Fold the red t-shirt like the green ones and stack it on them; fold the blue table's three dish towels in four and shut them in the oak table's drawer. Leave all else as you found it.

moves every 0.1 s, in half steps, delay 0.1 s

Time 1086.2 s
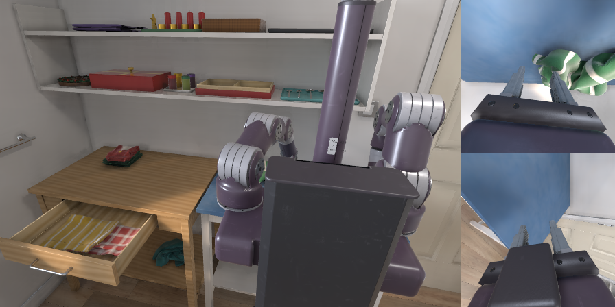C525 R631658463528562574522421557046e615554424 L583668543527582550413498549052e542576467

hold
hold
hold
hold
L501514502
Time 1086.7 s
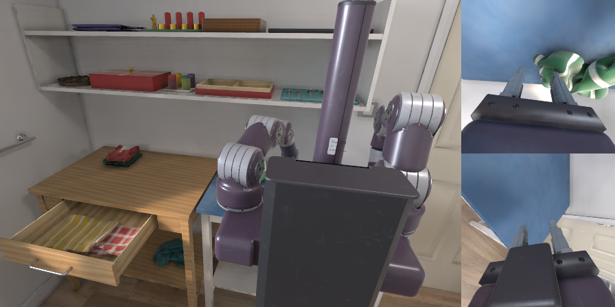C525 R631658463528561574522421557046e615554424 L584669543527582551412500547052e543578467

L502532506
L504540505
L504538507
L504538507
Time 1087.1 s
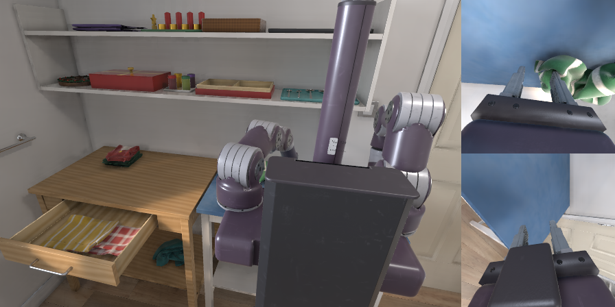C525 R631658463528562574522421557046e615554424 L585674545527582550412500548052e543585467

L502534508
L501522502
hold
hold
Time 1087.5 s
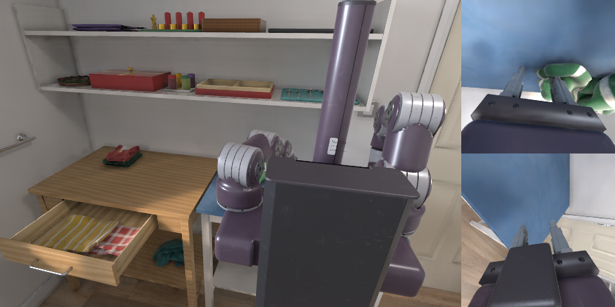C525 R631658463528561574522421557046e616554424 L586680547527582551412499547052e542595466

hold
L498510494498500499474
hold
hold
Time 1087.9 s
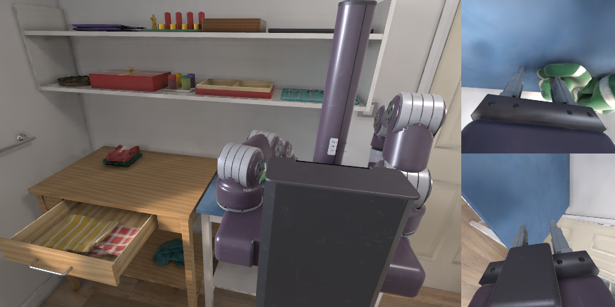C525 R631658463528561574522421557046e615554424 L586680547527581552412499547042e542596466

hold
L501510491498500499473
hold
hold
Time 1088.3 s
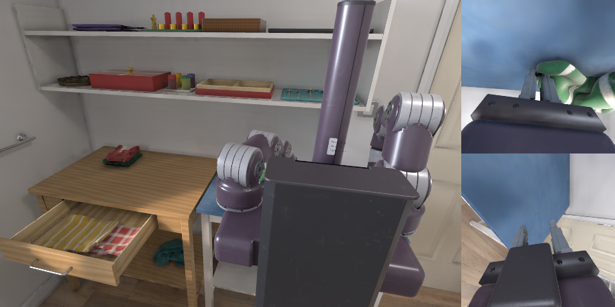C525 R630658463528561574522421557046e615554424 L586680547527581552412499547014e542595466

hold
hold
hold
L497486476
L494460460499502498500
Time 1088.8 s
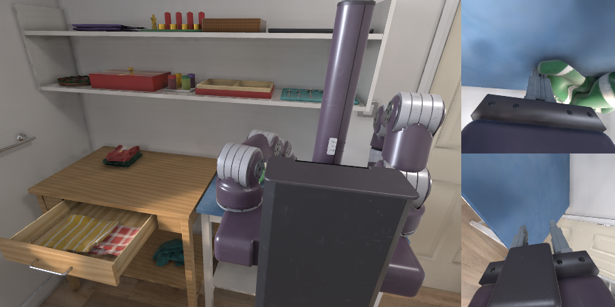C525 R630658463528561574522421557046e615554424 L586680547527581552412499547003e542595466

L492438459501502496500
L489434457501500498500
L488434460501500498500
L489440464501500498500
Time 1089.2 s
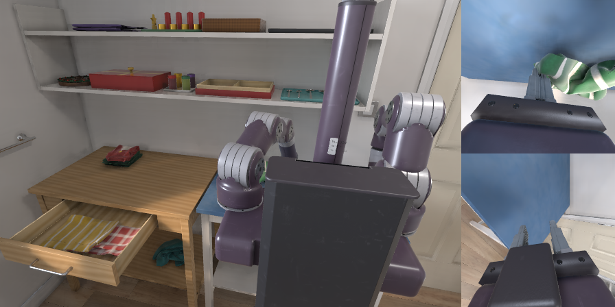C525 R631658463528561574522421557046e616554424 L584667538530579553412501548003e543575465

L493462477
L497486490500500500500
hold
hold
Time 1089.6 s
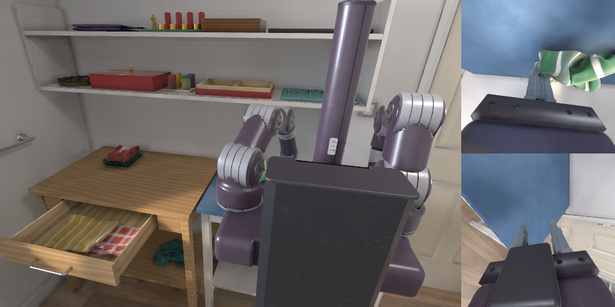C525 R631658463528561574522421557046e616554424 L583661534530579553412501548003e542565463

hold
hold
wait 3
L492468475502502499500
L485438452503502497500
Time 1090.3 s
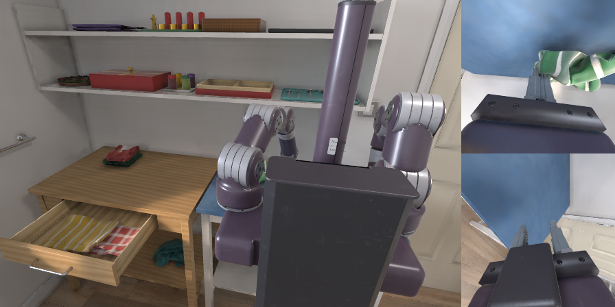C525 R631658463528561574522421557046e615554424 L583661534530579553412501548003e542565463

L482424443
L482426443501502498500
L486426446502502499500
L487426450502502499500
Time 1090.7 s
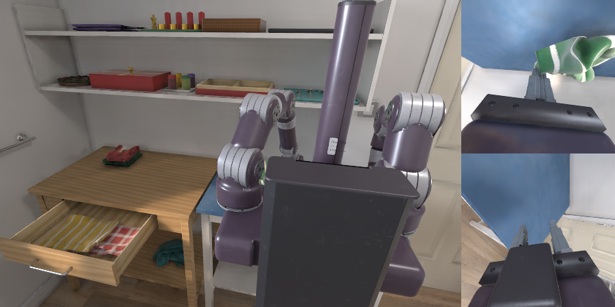C525 R631658463528561574522421557046e616554424 L579647524532577555413502549003e539548456

L487426452501502498500
L486424454501502498500
L487422456501504498500
L489420457501504498500
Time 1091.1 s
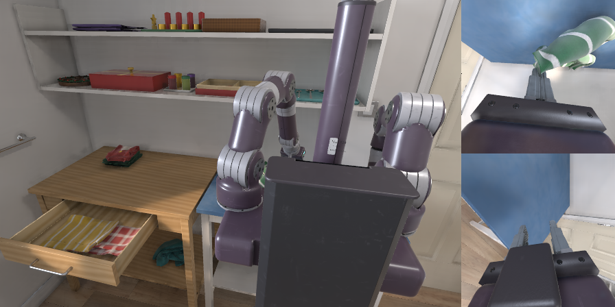C525 R631658464528561574522421557046e616554424 L576631513534575556413502550003e535532446

L492418459503502497500
L492418459507502496500
L492416461507502496500
L491414463506502494500
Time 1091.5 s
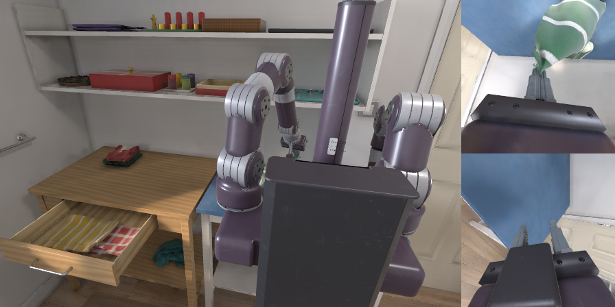C525 R631658463528561574522421557046e616554424 L574616506537573558414502552003e528519434

L491412463506502494500
L491412465506504494500
L493414469506504494500
L493412471506502494500
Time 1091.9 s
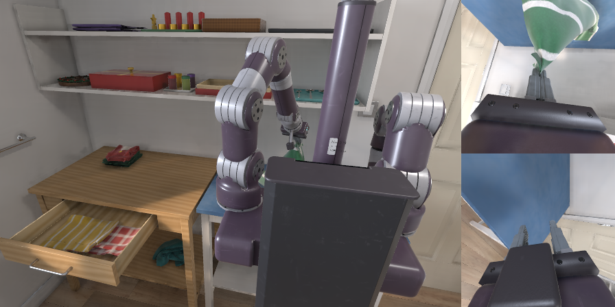C525 R631658463528561574522421557046e616554424 L572596497542567561416503554003e520510420

L496414472507502496500
L496414474507502496500
L497414476510502493500
L495416478514502490500
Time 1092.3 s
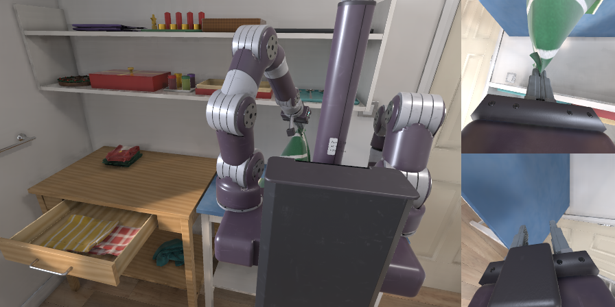C525 R631658463528561574522421557046e616554424 L571578491545562564417504555003e512504407

L496418480515502489500
L497418482515502489500
L497418482516502491500
L499418482516502491500
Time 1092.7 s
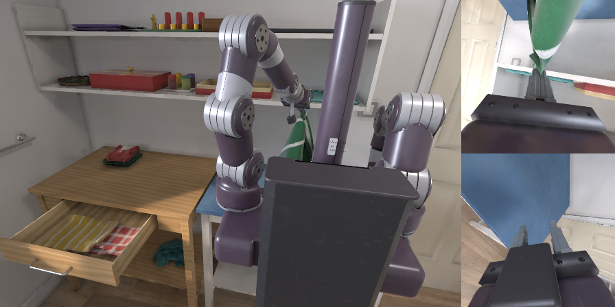C525 R631658463528561574522421557046e615554424 L570563488550553569418504557003e505500398

L499420484515502489500
L498420488517502488500e476492470
L499420490518502490500e479494471
L500426492516502491500
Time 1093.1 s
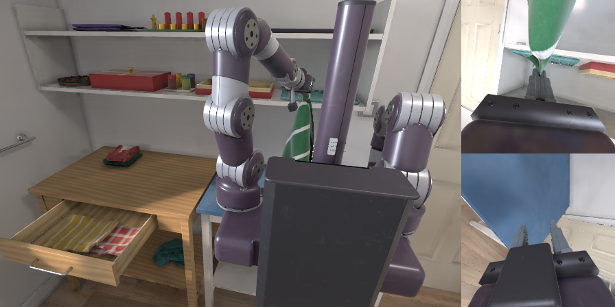C525 R631658463528561574522421557046e616554424 L569543484555539574419503558003e499498390

L498454494
hold
L499496498
hold
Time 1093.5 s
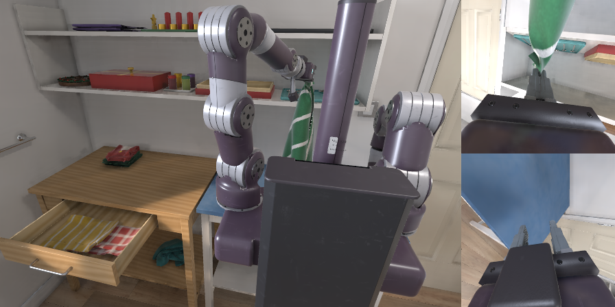C525 R631658463528561574522421557046e616554424 L569533483557531576419502559003e496498386

hold
hold
B499500500
B491502500
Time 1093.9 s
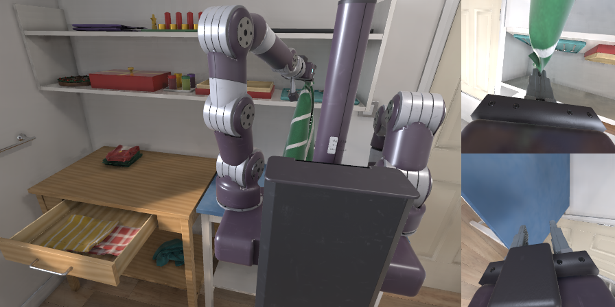C525 R631658463528561574522421557046e616554424 L569533483557531576419502559003e496498386

B478506499
B463509498
B453512498
B448513498
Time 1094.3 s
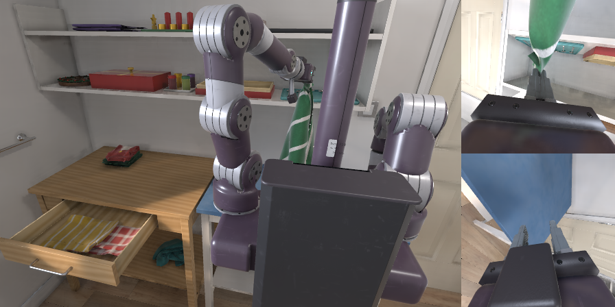C525 R628659459528562573522422558046e612553416 L567534480557532576420502559003e492498378

B449513498
L504502507500500500500 B456511498
L507504510 B468508499
B484504500
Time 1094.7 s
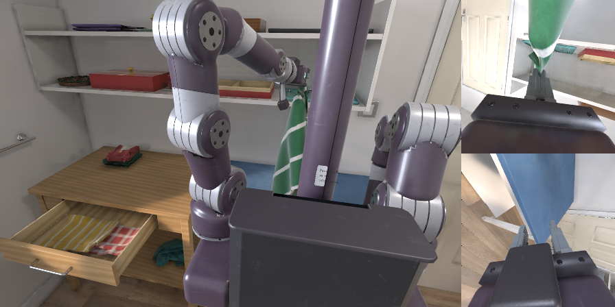C525 R618658436529561574522421557046e602554396 L556533456557531576420502560003e482498359

hold
hold
hold
hold
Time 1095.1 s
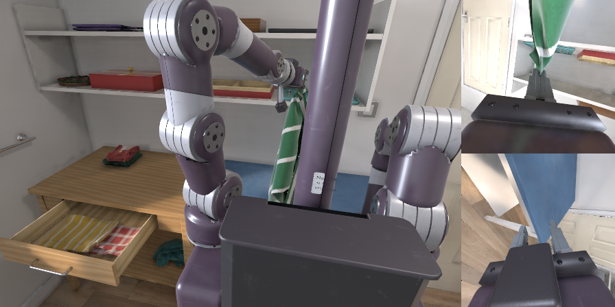C525 R615658431529561573522421557046e600554392 L554533452557531576420502560003e481498356

hold
hold
hold
hold
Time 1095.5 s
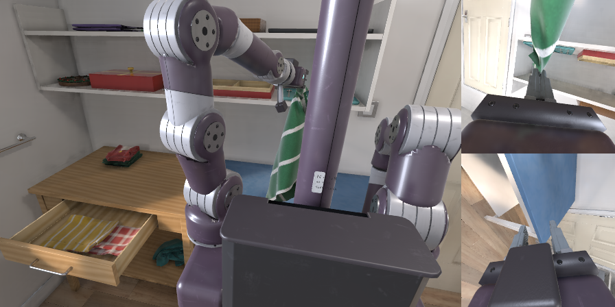C525 R615658431529561573522421557046e600554392 L554533452558531576420502560003e480498356

hold
hold
hold
hold
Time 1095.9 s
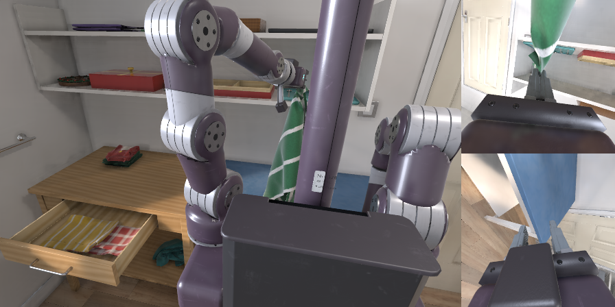C525 R615658432529561573522421557046e600554392 L554534452558531576420502560003e480498356

hold
hold
hold
hold
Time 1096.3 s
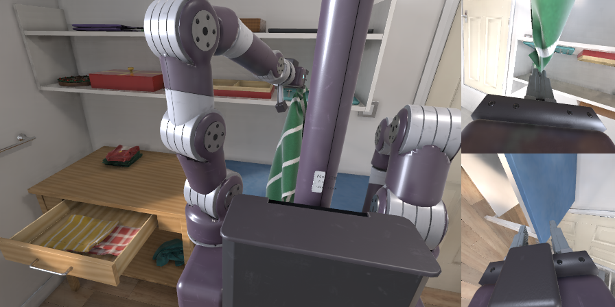C525 R615658432529561573522421557046e600554392 L554533452558531576420502560003e480498356

hold
hold
hold
hold
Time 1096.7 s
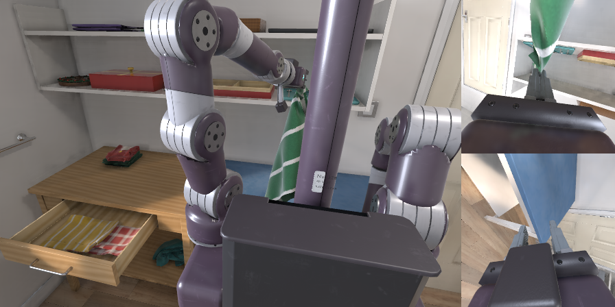C525 R615658432529561573522421557046e600554392 L554533452558531576420502560003e480498356

hold
hold
hold
hold
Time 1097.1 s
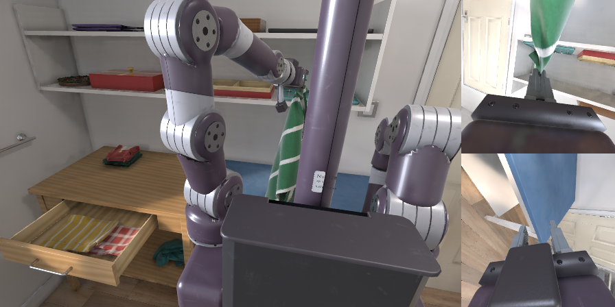C525 R615658432529561573522421557046e600554392 L554533452558531576420502560003e480498356

hold
hold
hold
hold
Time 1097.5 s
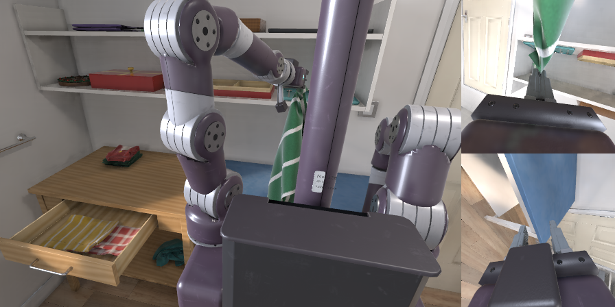C525 R615658432529561573522421557046e600554392 L554533452558531576420502560003e480498356

hold
hold
hold
hold
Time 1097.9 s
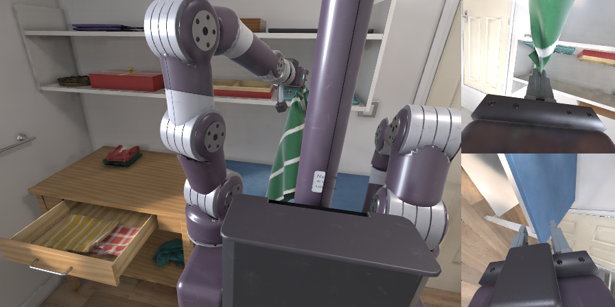C525 R615658432529561573522421557046e600554392 L554533452558531576420502560003e480498356

hold
hold
hold
hold
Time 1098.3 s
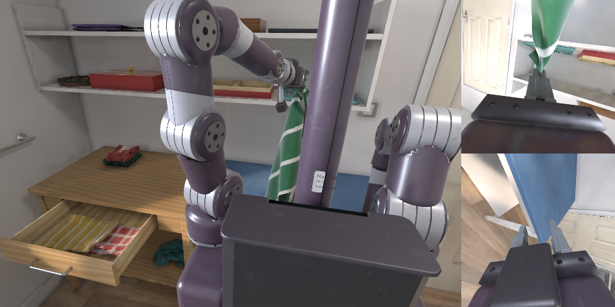C525 R615658432529561573522421557046e600554392 L554533452558531576420502560003e480498356

hold
hold
hold
hold
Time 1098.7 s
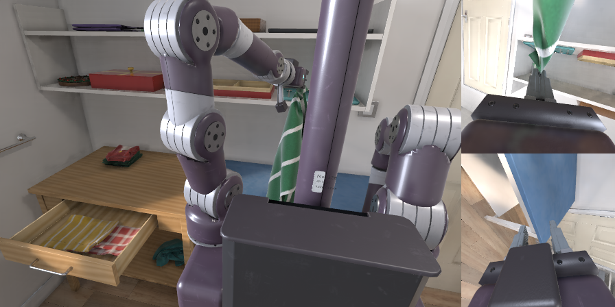C525 R615658432529561573522421557046e600554392 L554533452558531576420502560003e480498356

hold
hold
hold
hold
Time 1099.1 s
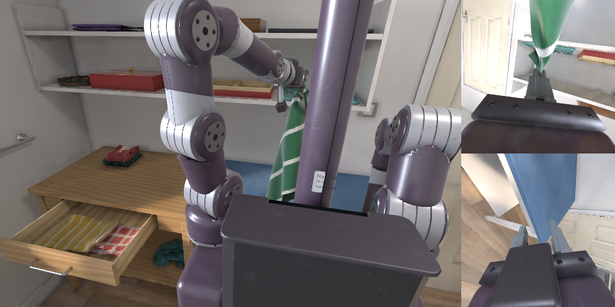C525 R615658432529561573522421557046e600554392 L554533452558531576420502560003e480498356

hold
hold
hold
hold
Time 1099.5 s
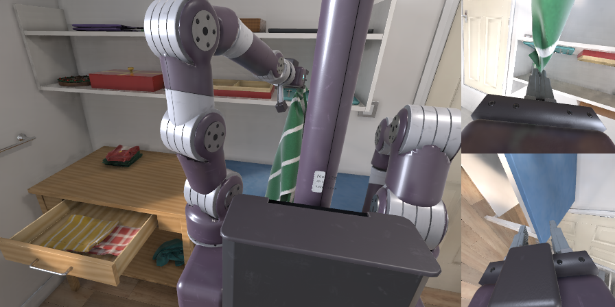C525 R615658432529561573522421557046e600554392 L554533452558531576420502560003e480498356

hold
hold
hold
hold
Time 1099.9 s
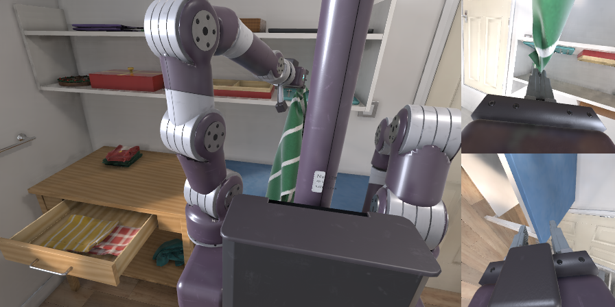C525 R615658432529561573522421557046e600554392 L554533452558531576420502560003e480498356

hold
hold
hold
hold
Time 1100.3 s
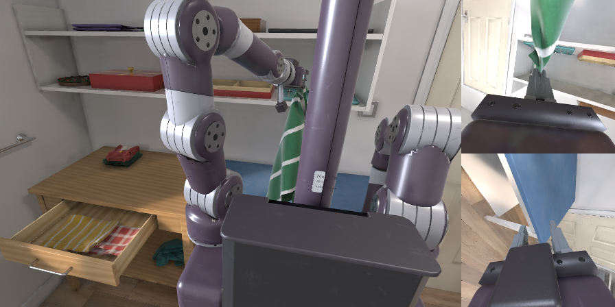C525 R615658432529561573522421557046e600554392 L554533452558531576420502560003e480498356

hold
hold
hold
R474508504508494498500
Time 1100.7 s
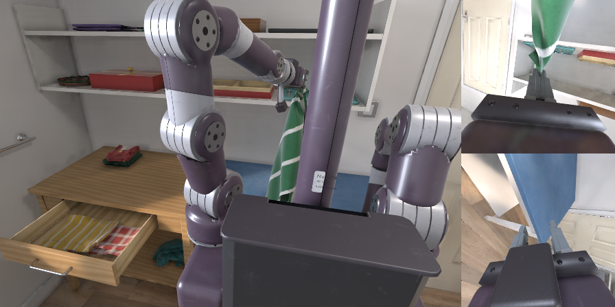C525 R615658432529561573522421557046e600554392 L554533452558531576420502560003e480498356

R450518507515486493500e473550521
R438524509517482493500e469562529 Le500500500
R438524511517482495500e467564529 Le501496502
R438522511520482496500e464566526 Le501494502
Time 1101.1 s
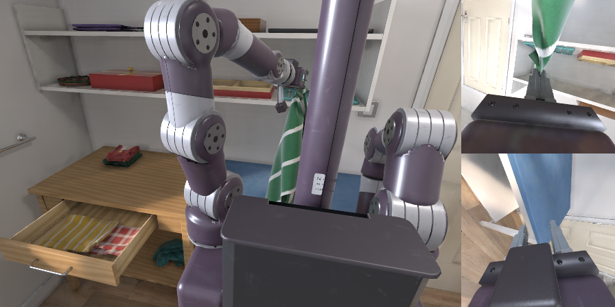C525 R609661432526556579516417553046e595562396 L554534452557531576420502560003e480498356

R438522509520482498503e461566516 Le501500502
R438522509520482498500
R438522509518484496500
R435522508518484496500
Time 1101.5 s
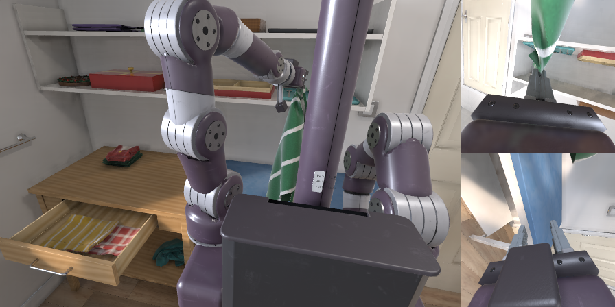C525 R594667435515542590507409541049e587576400 L554534452557531576420502560003e480498356

R436522510518484498500
R438522509519484500500
R442520508519484500503 L501498497
R463512503
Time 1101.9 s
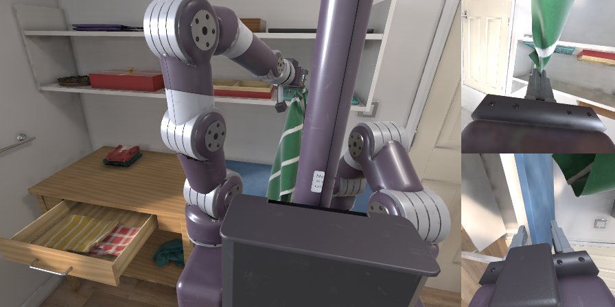C525 R582671437507531595502405531049e576588398 L554534452557531576420502560003e480498356

R487502500502496499500
R497498499500498500500
hold
hold
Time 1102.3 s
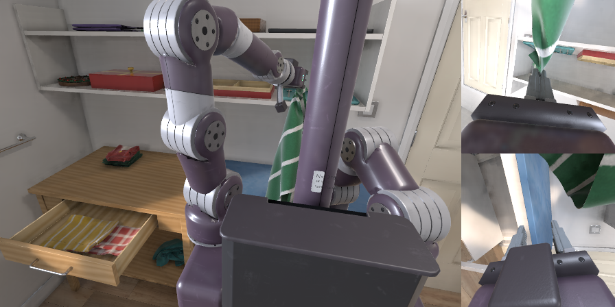C525 R576673438501524597500403524052e573592397 L554533452557531576420502560003e480498356

hold
hold
hold
hold
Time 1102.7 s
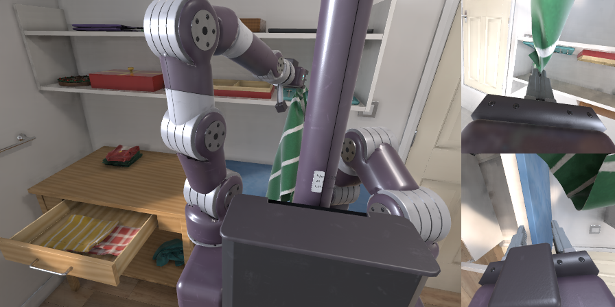C525 R576674438501524597500403524052e573593397 L554533452557531576420502560003e480498356

hold
hold
hold
hold
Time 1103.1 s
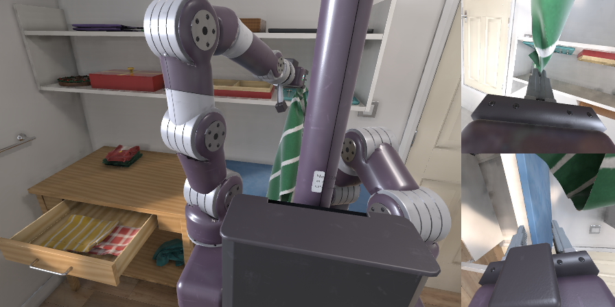C525 R576674438501524597500403524052e573592397 L554533452557531576420502560003e480498356

hold
hold
hold
hold
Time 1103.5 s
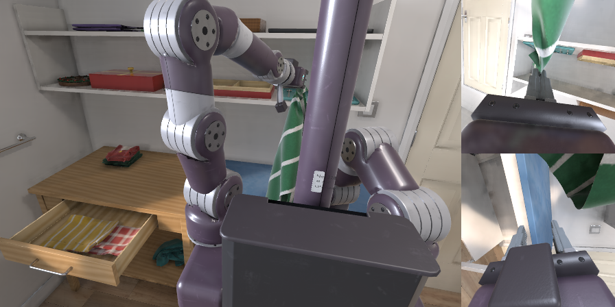C525 R576674438501524597500403524052e573592397 L554533452557531576420502560003e480498356

hold
hold
hold
hold
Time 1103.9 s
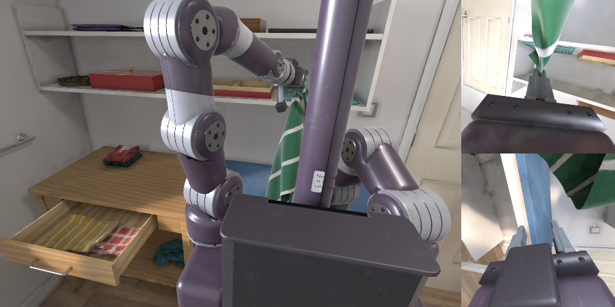C525 R576674438501524597500403524052e573592397 L554533452557531576420502560003e480498356

hold
hold
L500534500497500503500
L501568502493500504500
L504578507494500506500
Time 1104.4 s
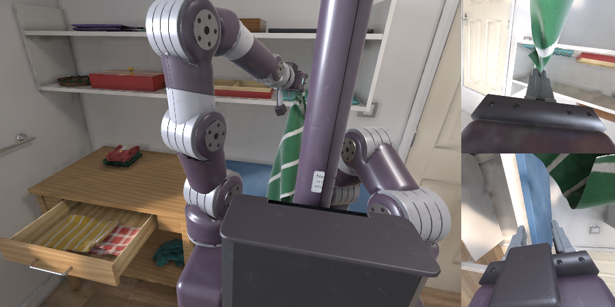C525 R576673438501524597500403524052e573592397 L554539453557533575420502560003e481498357

L506574511492500507500
L504568513492498507500
L504560513492498507500
L504550518492500509500e528496537
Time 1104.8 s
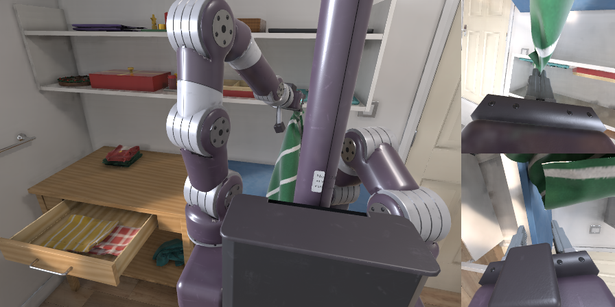C525 R576674438501524597500403524052e573592397 L554552455555539574419502559003e487497364

L505540522494500508500e528496537
L508534527495498506500e529500539
L510526532e530504541
L514522544501498502500e531506547
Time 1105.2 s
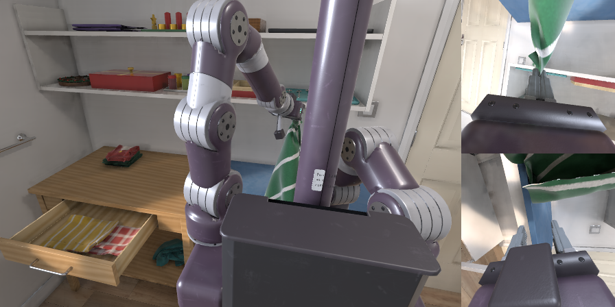C525 R576674438501524597500403524052e573592397 L556563461552546572419500558003e493497373

L518520551503496501500
L521518559503496501500
L521514560501498504500
L521508559501498504500
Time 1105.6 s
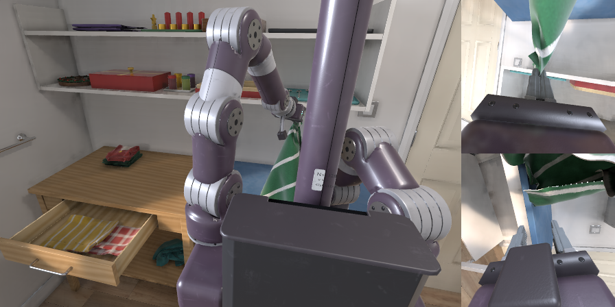C525 R576674438501524597500403524052e573592397 L560568473549547573417499556003e500499384

L521504554
L519500548502498499500
L518496545502498499500
L520494542
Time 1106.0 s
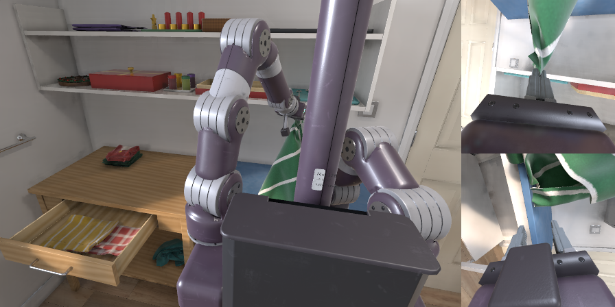C525 R576674438501524597500403524052e573592397 L565569486548547574417497555003e506502394

L520496542
L521496541502498499500
L521496541
L521494540
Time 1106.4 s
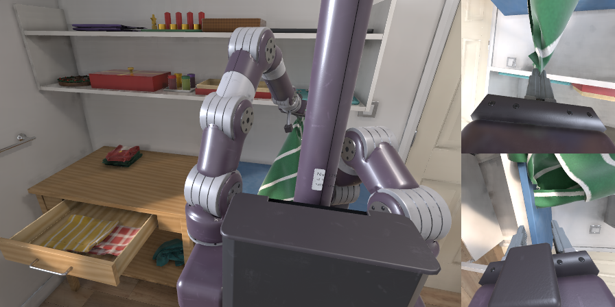C525 R576674438501524597500403524052e573592397 L570569495547547575416497554003e510506401

L520494538
L522496537
L522496537
L523496535
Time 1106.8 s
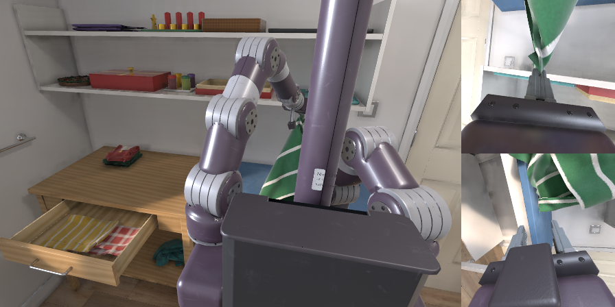C525 R576674438501524597500403524052e573592397 L574569503547547575416497555003e514511408

L522496529
L512496517
L503494503
L499494496500500500500
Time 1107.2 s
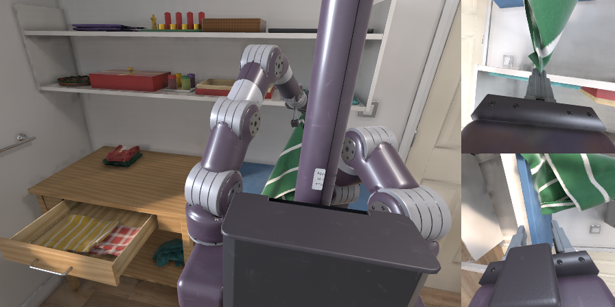C525 R576674438501524597500403524052e573592397 L578569510547547575416497554003e517515413

hold
hold
hold
hold
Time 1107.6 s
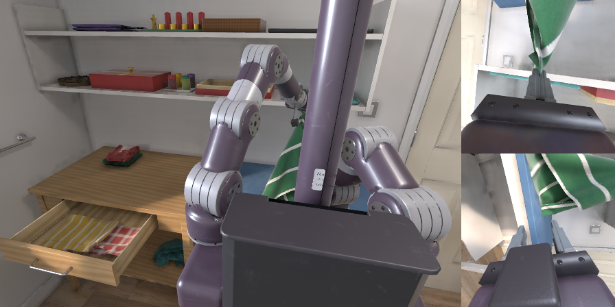C525 R576674438501524597500403524052e573592397 L578569510547547575416497554003e517515413

hold
L501496496
hold
hold
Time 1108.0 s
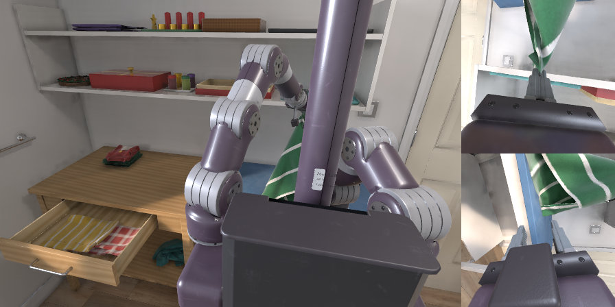C525 R576674438501524597500403524052e573592397 L578569510547547575416497554003e517515413

hold
hold
hold
hold
